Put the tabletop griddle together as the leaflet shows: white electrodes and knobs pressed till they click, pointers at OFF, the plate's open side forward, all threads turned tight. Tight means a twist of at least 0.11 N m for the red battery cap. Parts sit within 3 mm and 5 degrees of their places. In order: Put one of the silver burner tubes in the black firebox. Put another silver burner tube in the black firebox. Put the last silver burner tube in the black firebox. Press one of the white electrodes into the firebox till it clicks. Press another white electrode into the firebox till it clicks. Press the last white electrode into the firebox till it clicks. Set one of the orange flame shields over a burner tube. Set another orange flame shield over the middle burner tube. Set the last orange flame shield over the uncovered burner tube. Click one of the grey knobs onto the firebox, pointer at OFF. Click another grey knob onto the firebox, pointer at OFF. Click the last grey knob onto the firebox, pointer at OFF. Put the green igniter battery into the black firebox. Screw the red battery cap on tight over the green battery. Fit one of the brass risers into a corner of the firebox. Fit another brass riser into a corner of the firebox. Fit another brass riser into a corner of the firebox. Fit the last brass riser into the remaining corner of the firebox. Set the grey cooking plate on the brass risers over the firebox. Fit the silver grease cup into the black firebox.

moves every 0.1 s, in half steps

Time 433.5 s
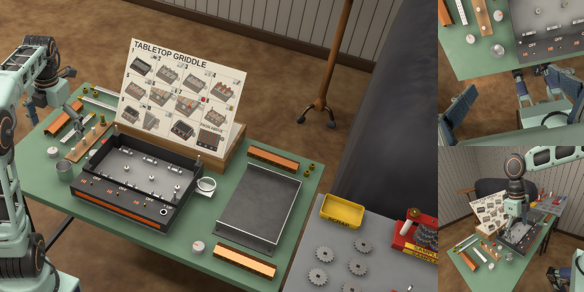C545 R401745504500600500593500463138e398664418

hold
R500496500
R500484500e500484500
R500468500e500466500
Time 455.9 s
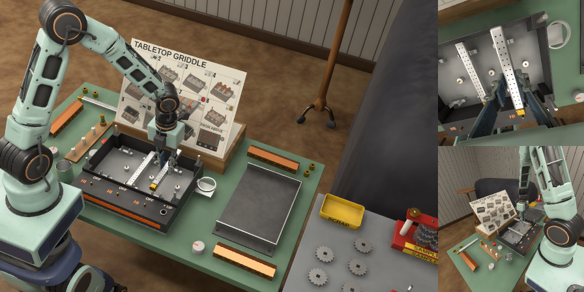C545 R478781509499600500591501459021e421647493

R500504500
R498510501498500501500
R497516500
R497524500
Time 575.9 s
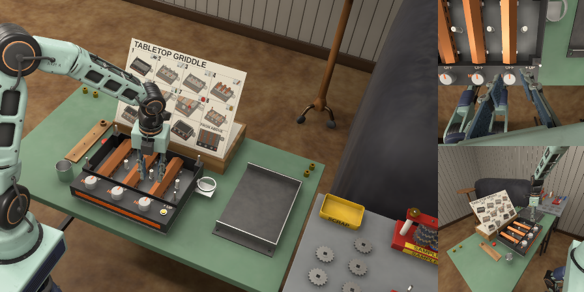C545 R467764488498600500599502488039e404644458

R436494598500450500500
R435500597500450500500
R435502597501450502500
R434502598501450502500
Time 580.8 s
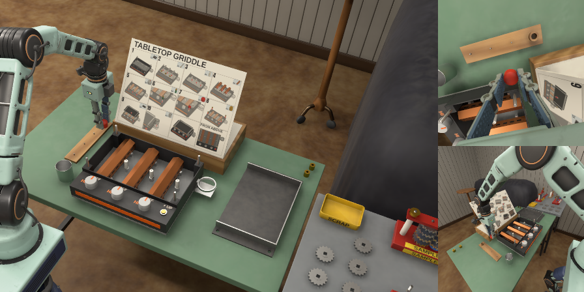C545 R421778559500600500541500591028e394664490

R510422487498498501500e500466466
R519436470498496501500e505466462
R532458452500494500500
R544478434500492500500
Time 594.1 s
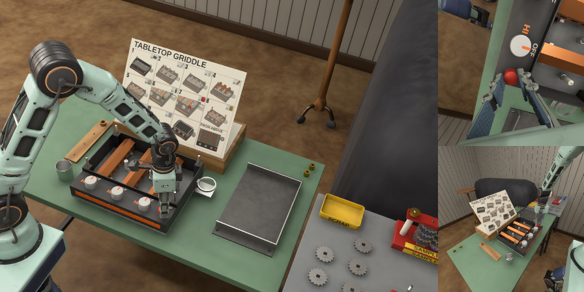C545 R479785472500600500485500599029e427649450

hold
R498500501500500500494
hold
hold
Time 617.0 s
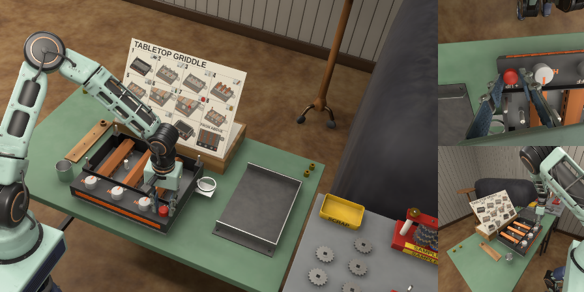C545 R479786473499600501401499512036e409667489

R498498501500384500500e514470464
R498500501501386502500
R500500500500384500500
R500500497500384500500
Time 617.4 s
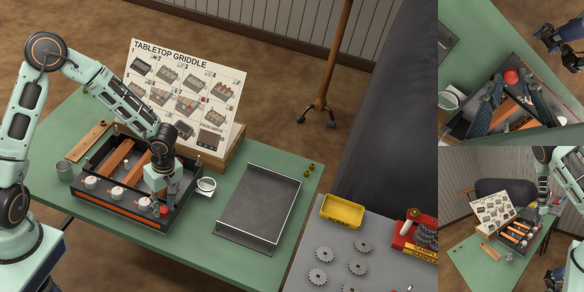C545 R478786472499600500426500432036e412660481

R499500498498382501500
R500500500498384501500
R500500500500384500500e516482463
R499500498501384502500
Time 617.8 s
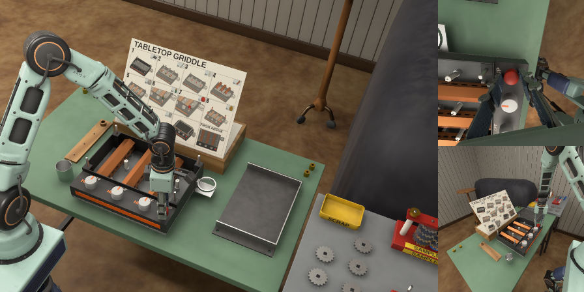C545 R478786472499600500505500400036e416655472

R499500498501384502500
R502500499500384500500
R502500499500382500500
R500500500500382500500e514490470
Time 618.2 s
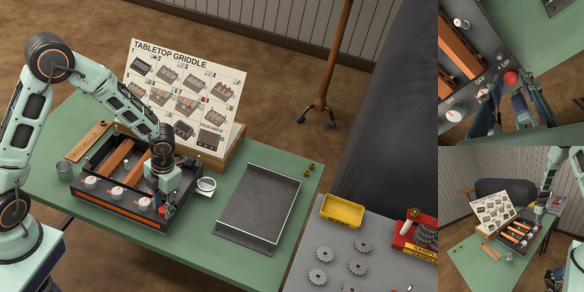C545 R478786472500600500580500440036e420652463

R500500500500384500500
R500500500500386500500
R502500499500384500500
R500500500500384500500
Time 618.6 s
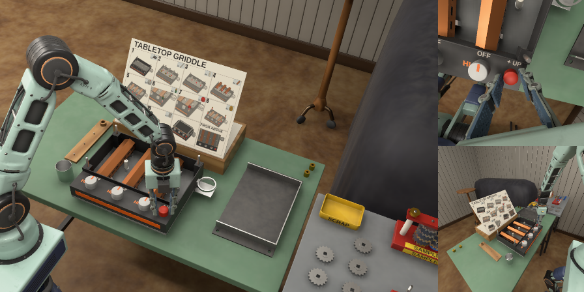C545 R479786472500600500597500522036e424650457

R501500502500384500500
R500500500498384501500
R500500500498386501500e515498477
R500500503501384502500
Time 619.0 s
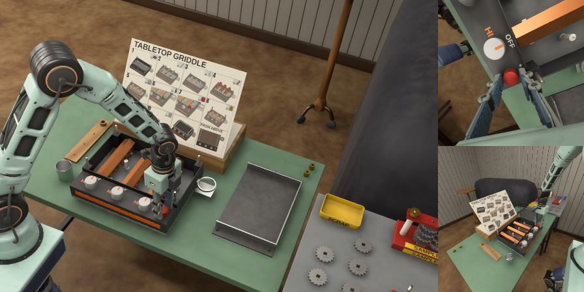C545 R479786472500600500546500589036e427649451

R501500502501384502500
R502500499500390500500
R498500501500416500500
R498500501501444502489e514500473
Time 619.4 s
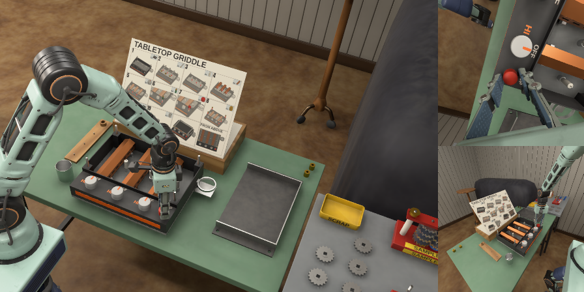C545 R479786472499600500477500597036e430649445

R500500500501472502500
R502500499502490499500
hold
hold
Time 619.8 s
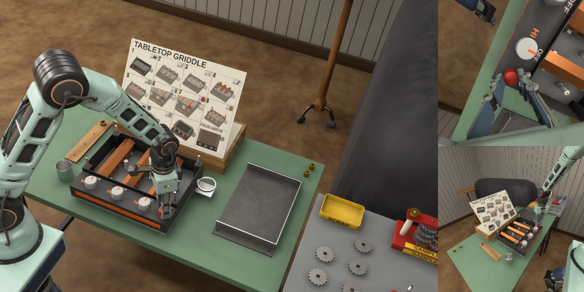C545 R479786471500600500468500595029e432649442

R500500503500502500494
hold
hold
R501500504500520500500e506502492
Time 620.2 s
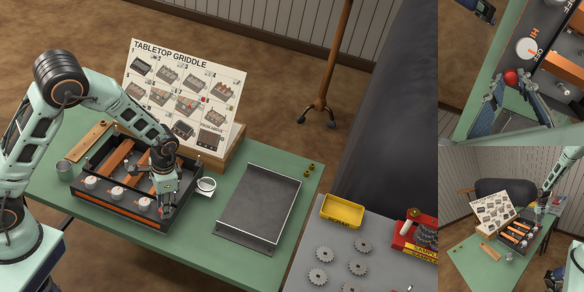C545 R479786471500600500470500595028e432649442

R501500504500544500500
R501500502500574500500
R501500502500600500500
R501500502500616500500
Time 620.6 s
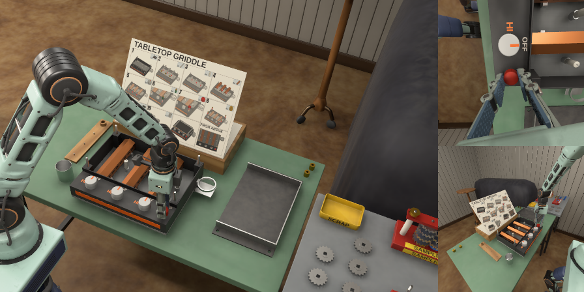C545 R479786471500600500529500596028e431649444

R501500502500620500500
R501500502500618500500
R501500502500618500500
R500500500500618500500
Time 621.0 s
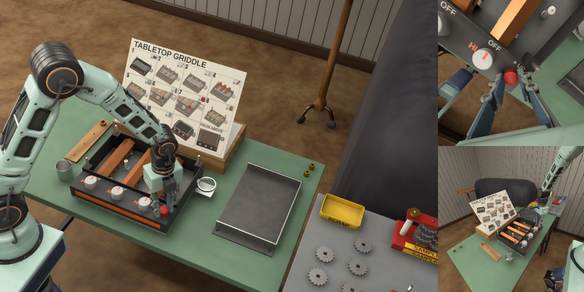C545 R479786472500600500591500540030e428649450

R500500500500476500500
R500500500500426500504
hold
R500500500500498500504
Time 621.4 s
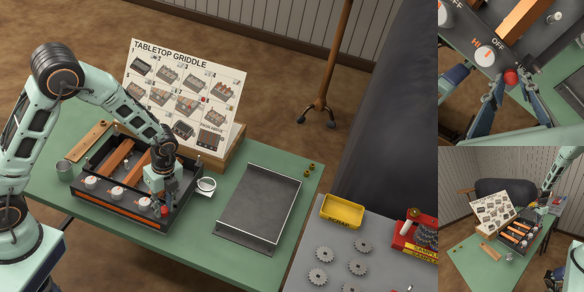C545 R479786472500600500581500559029e428649449

hold
R500500500500504500500
R500500500500516500500
R500500500500530500500
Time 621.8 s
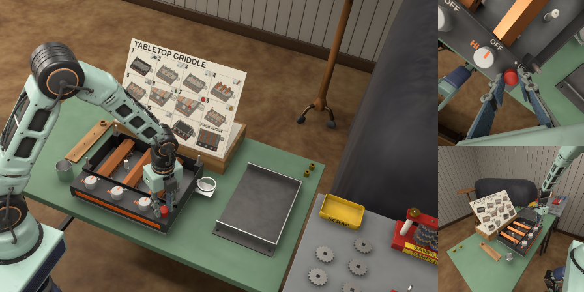C545 R479786472500600500585500553029e428649449

R500500500500538500500
R500500500500536500500
R500500500500522500500
hold
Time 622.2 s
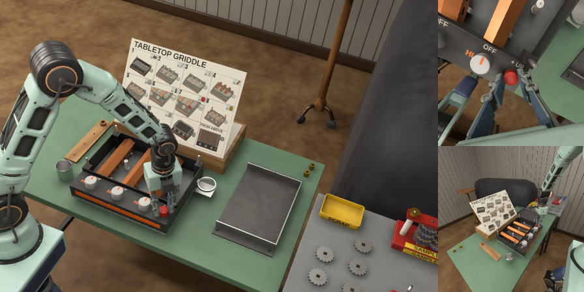C545 R479786472500600500594500535029e427649450

hold
R502500499500500500510
R502500499500500500507
R500500500
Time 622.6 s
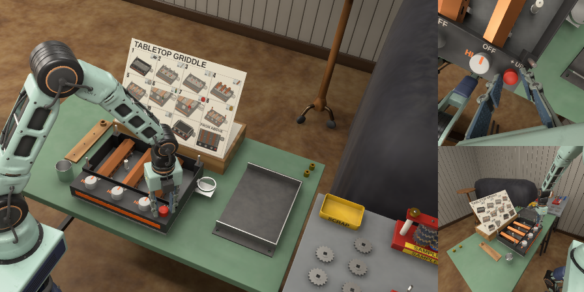C545 R479786471500600500594500535036e427649450

hold
R500498500
R500490500
R499480498
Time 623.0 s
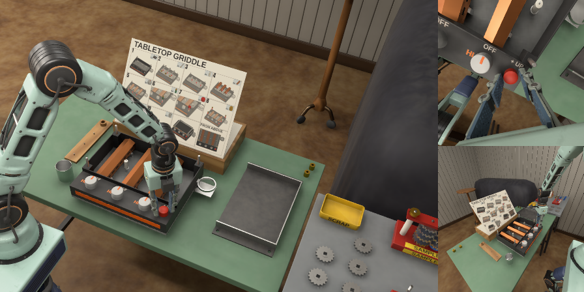C545 R479785471500600500594500535036e427649450

R495462497
R486452493
R471456485
R459468480
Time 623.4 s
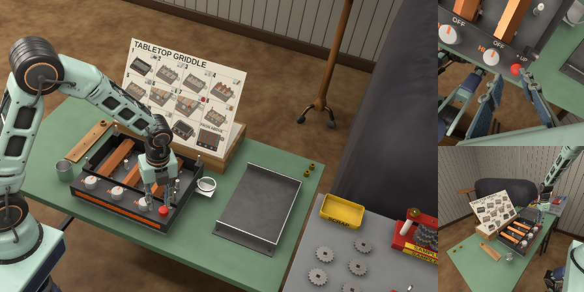C545 R474776469500600500594500535036e420644445

R465482483
R477494488
R489500493
hold
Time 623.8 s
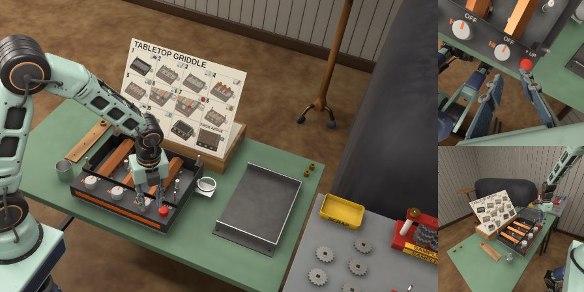C545 R470774467500600500594500535036e414642442

hold
hold
B504502500
B515507500
B529514500
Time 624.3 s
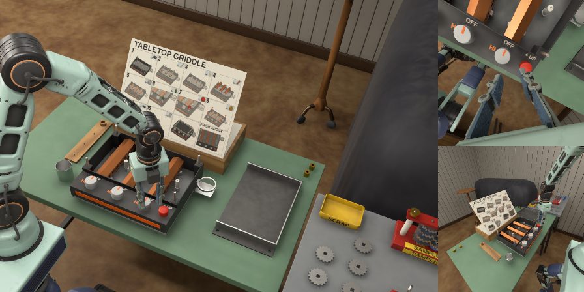C545 R469774471500600501594500535036e414642445

B541519500
B548523500
B551524500
B548523500
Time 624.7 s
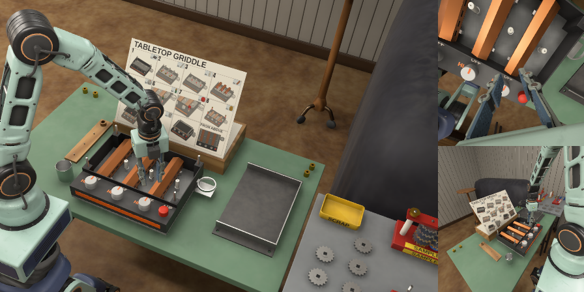C545 R468775494500600500594500535036e413642466

B541520500
B530515500
R500500497 B517508500
hold
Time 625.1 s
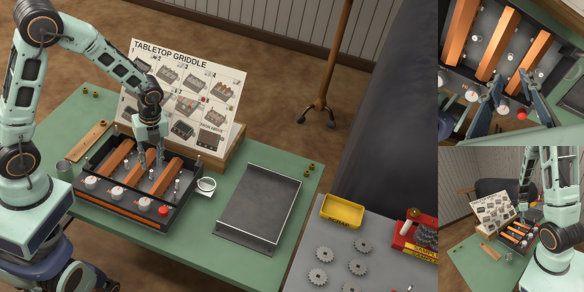C545 R467775507500600500594500535036e412642482

hold
hold
hold
hold
hold
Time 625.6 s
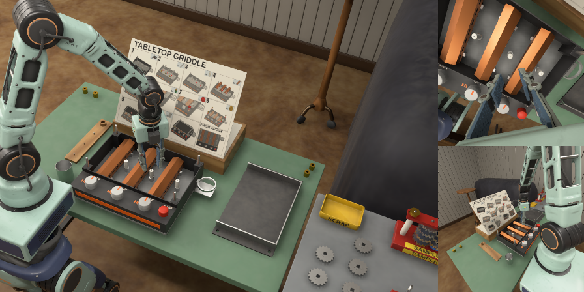C545 R467775506500600500594500535036e412642481

R492498509
R483496520
R466490537500502500500
R452486554500504500504
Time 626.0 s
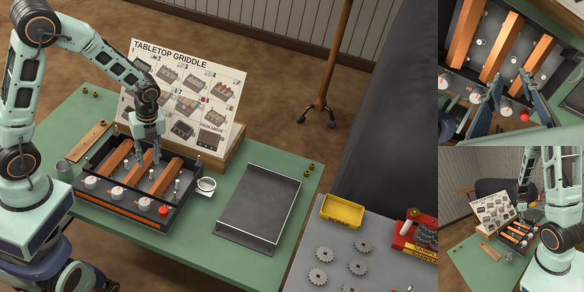C545 R463774510500600500594500534036e409641482

R436484576500506500500
R423484589500506500500
R418484598500506500500
R419484603501506502500
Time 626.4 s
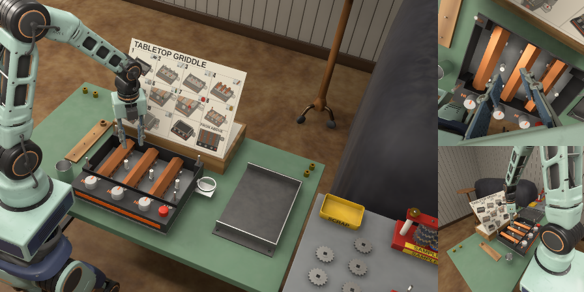C545 R448770528501600500595500530040e402640484

R420484607501506502500
R422488606501506502500
R421490608501506502500
R427496609501506502500
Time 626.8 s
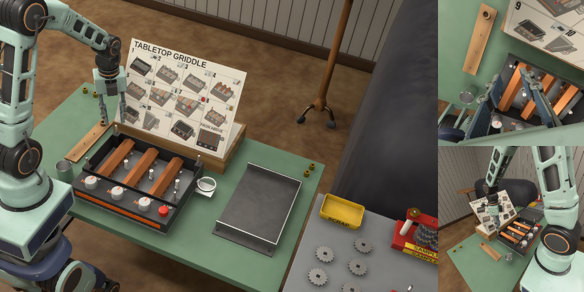C545 R431767551500600499597500526040e399642492

R430498609501506502500
R431502611501508502500
R432506612501506502500
R435512615501506502500
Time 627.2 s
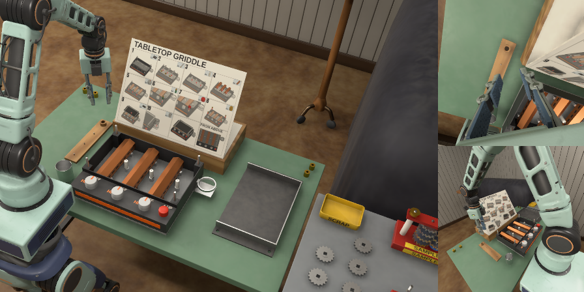C545 R416767575500600499598500521040e398648507

R438522615502506499500
R441534616502506499500
R442548617503506500500
R446560619503506500500
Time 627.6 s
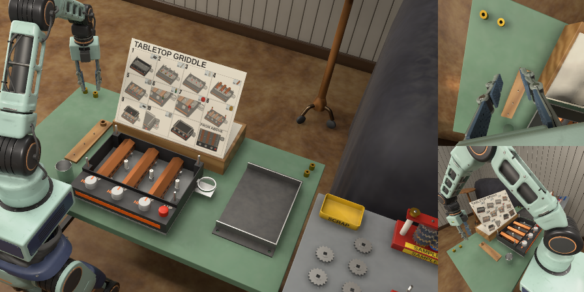C545 R403774601501600498599500516040e394662526

R448564618503506500500
R452562614503506500500
R461556599503506500500
R471548580
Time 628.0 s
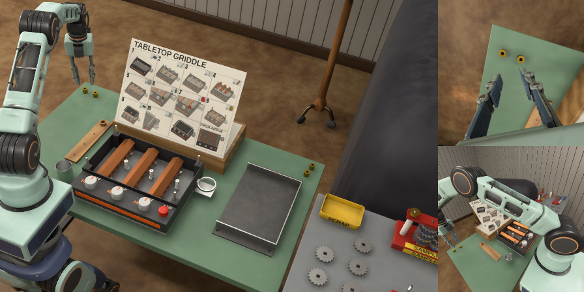C545 R392787625501600498599499512040e389686545

R481532555504502502500
R492518533
R499508517
hold
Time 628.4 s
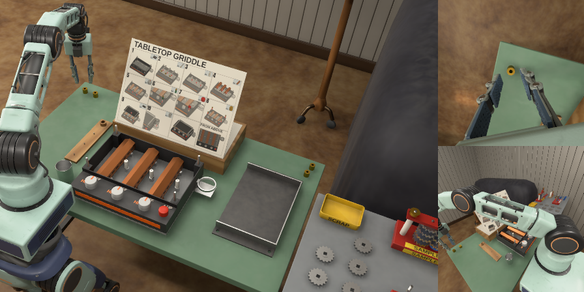C545 R389792633500600499599500511040e388699550

R501500502
hold
hold
R500504500
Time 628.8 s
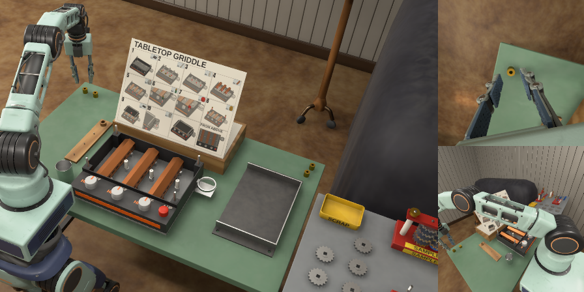C545 R389792633500600500599500511040e388698549

R500508500
R499518498
R499526498
R499534498
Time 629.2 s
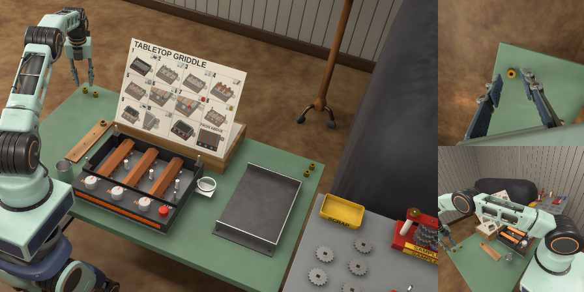C545 R389796633500600500599500511040e388700550

R500538500
R502536499
R500530500502500499475
R499522498
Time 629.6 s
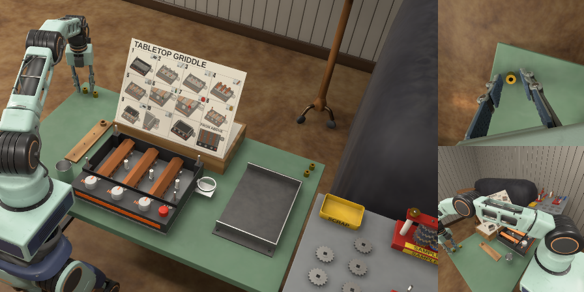C545 R389804633501600500599499511035e388703551

R499512498
R501504502
hold
hold
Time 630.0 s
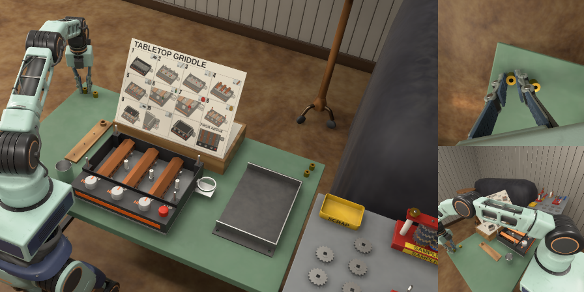C545 R389805633501600500599499511018e387704551

R500500500500500500495
hold
hold
hold
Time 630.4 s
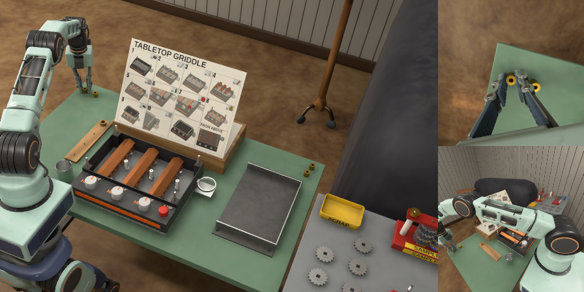C545 R389805633501600500599499511018e387704551

hold
R500490500
R500478497
R505454490500502500500
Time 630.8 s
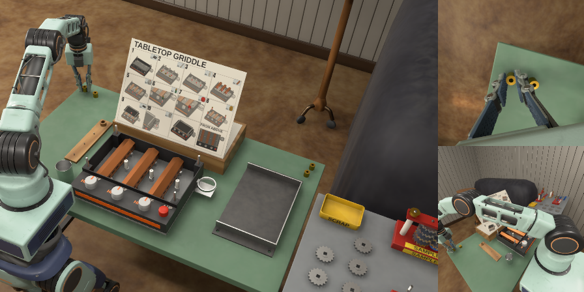C545 R389801633501600500599499511018e387702551

R513436478498506501500
R523418459498508501500
R533414440499510498500
R545410420499516498500
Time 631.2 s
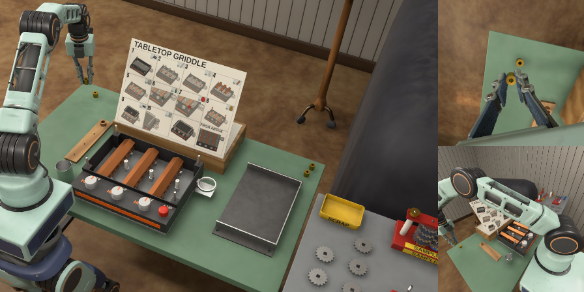C545 R395784622501600501600499504018e389684543

R553412405498518501500
R558420396498520501500
R560434391497520500500
R560456391496520501500
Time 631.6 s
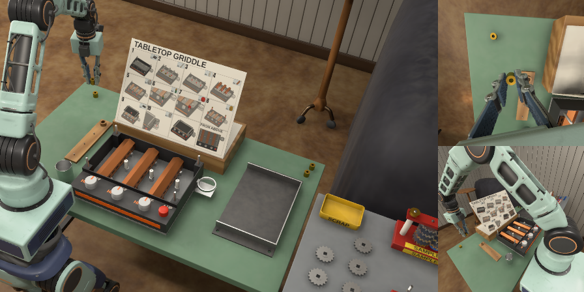C545 R407768600500600501599500489018e393660525

R559474393496520501500
R560490391497520500500
R560498391497520500500
R560500391497522500500
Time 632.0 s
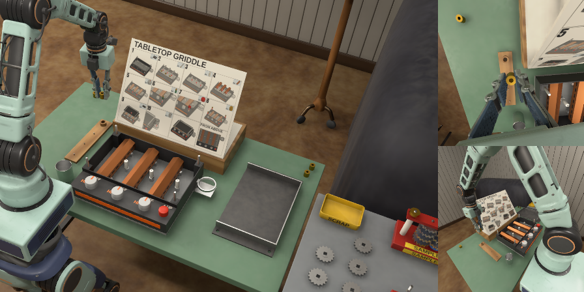C545 R420766576500600500597500474018e396649509

R558500396497520500500
R553500405499518498500
R545504420499516498500
R535514439497512500500
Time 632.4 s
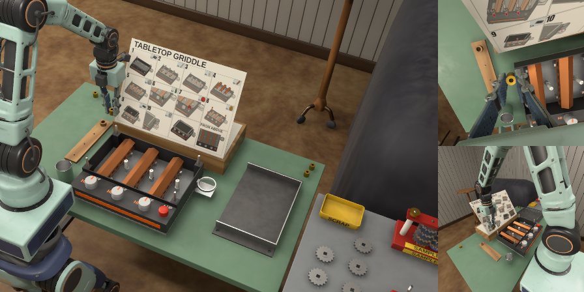C545 R430767557500600500592500461018e398643497

R522522458497506500500
R513522478500504500500
R505518490500502500500
R502510499
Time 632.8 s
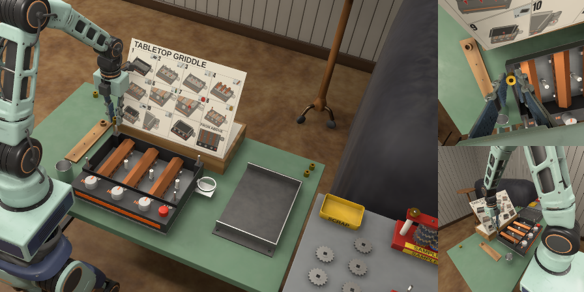C545 R433771552500600500591500459018e399643497

hold
hold
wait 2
R499504498
R499510498
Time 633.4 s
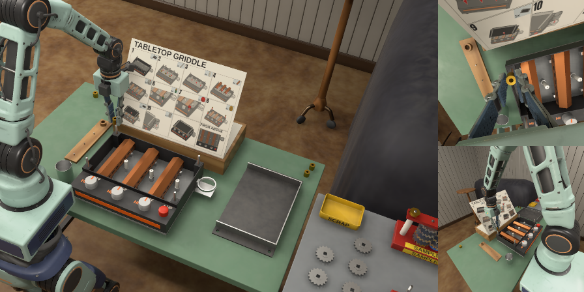C545 R433772552500600500591500459018e399644497

R499512498
R500512500
R500510500
R500510500
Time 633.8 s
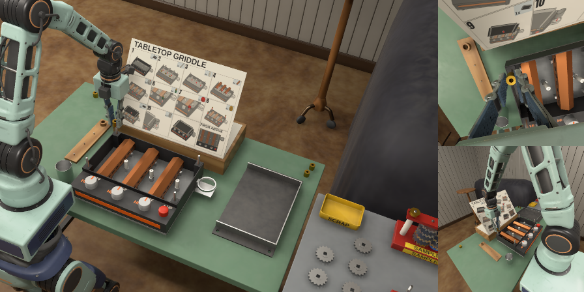C545 R433774552500600499591500459018e400644499

R500512500
R500512500
R500510500
R500510500
